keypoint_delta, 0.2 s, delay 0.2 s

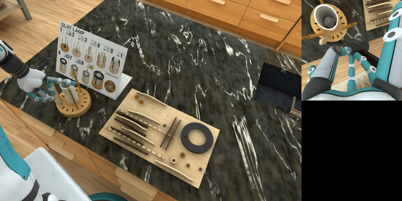R -376 730 489, 37 93 -3, -7 0 -100, 13, tips 0 -14 146, 113 -36 129, 8 11 147, -9 11 147, -113 -37 129. Base. Camera 954, 6 83 55, 100 -7 0

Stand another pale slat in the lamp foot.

R600498443481506438446506464t500500500i499500501m500500500r500500500l500500500 B500500500
